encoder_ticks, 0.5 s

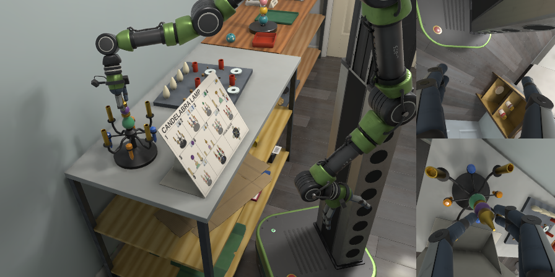R joints 3 48 40 24 -88 89, 724 -251 1039, -1 -27 -96, -5 -96 27, 30, tips 0 -24 145, 12 23 147, -12 24 147. L joints 1 -26 71 -1 -109 -1, 20 222 752, -39 0 -92, -92 0 39, 126, tips 0 75 145, 12 -74 147, -12 -74 147. Torso joints 809. Base. Camera 559 1006 1810, -9 -78 -62, -98 17 -7
2085,2589,2504,2323,1048,3059,30,0,-24,145,12,23,147,-12,24,147,2059,1758,2858,2038,812,2040,126,0,75,145,12,-74,147,-12,-74,147,809,0,0,2048

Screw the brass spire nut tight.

2081,2617,2450,2132,809,2258,31,0,-24,145,12,23,147,-12,23,147,2059,1758,2858,2038,812,2040,126,0,75,145,12,-74,147,-12,-74,147,809,0,0,2048
